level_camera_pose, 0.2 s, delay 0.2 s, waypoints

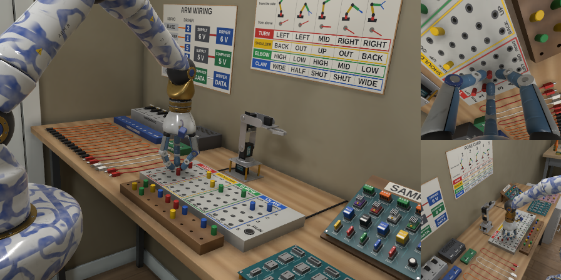R -64 380 997, 0 100 0, -93 0 35, 20, tips 0 -18 146, 16 9 147, -16 9 146. Base. Camera 415, 2 29 96, 100 -7 0
R484595499500600500407500535020t500500500i500500500m500500500 B500500500

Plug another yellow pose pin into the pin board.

R472591488500600500407500536021i501500500m499500500
